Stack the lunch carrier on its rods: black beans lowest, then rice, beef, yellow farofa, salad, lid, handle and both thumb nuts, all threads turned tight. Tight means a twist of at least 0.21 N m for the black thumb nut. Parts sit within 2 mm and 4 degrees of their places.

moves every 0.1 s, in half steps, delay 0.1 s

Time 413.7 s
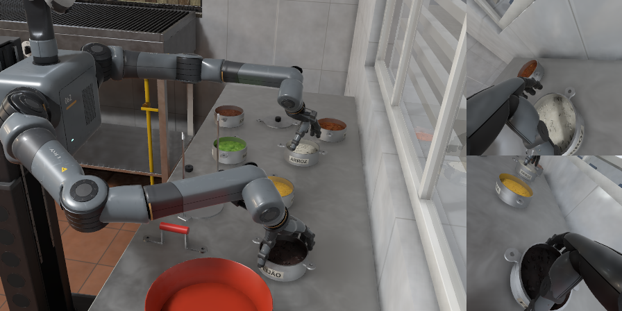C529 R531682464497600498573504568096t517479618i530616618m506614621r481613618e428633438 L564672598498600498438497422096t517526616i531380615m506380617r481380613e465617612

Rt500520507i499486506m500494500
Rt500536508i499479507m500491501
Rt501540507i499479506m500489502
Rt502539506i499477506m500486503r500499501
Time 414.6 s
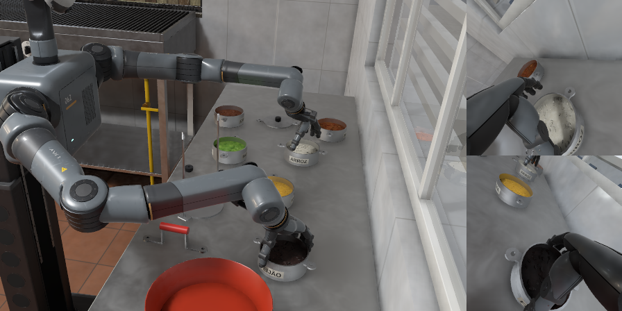C529 R531682464497600498573504568096t517483619i530612619m506614621r482608620e428633438 L564672598498600498438497422096t517526616i531380615m506380617r481380613e465617612

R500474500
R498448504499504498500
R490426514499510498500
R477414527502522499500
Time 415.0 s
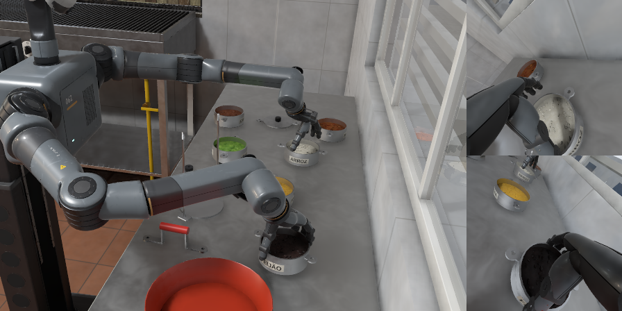C529 R530675465497600497575504567096t518484620i530613619m506614621r482609620e428630437 L564673598498600498438497422096t517526616i531380615m506380617r481380613e465617612

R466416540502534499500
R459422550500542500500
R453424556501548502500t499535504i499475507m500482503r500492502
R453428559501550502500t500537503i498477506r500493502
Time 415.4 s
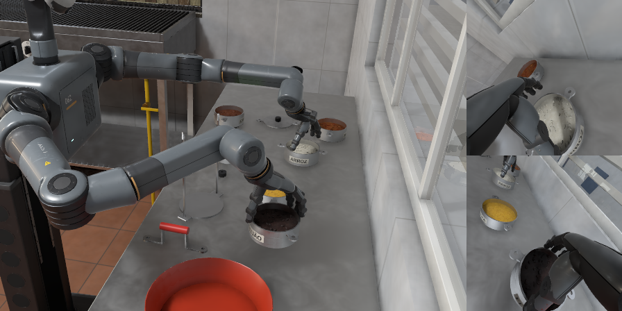C529 R523657474497600498590503544083t518503624i528599624m506605623r482605621e422625430 L564672598498600498438497422096t517526616i531380615m506380617r481380613e465617612

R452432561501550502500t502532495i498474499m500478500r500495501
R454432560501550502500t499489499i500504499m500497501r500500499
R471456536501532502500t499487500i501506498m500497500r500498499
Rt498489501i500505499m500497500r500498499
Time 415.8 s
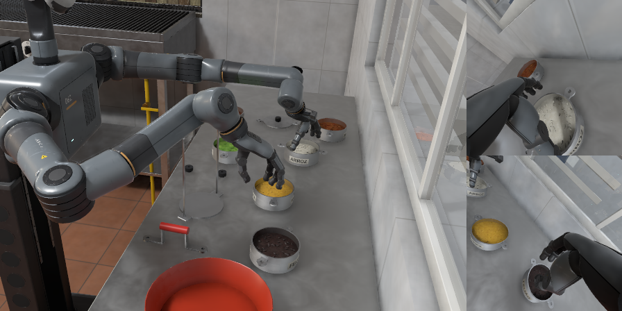C529 R513642487497600500600503509048t518522624i527583626m506590625r483601622e422620429 L564673598498600498438497422096t517526616i531380615m506380617r481380613e465617612

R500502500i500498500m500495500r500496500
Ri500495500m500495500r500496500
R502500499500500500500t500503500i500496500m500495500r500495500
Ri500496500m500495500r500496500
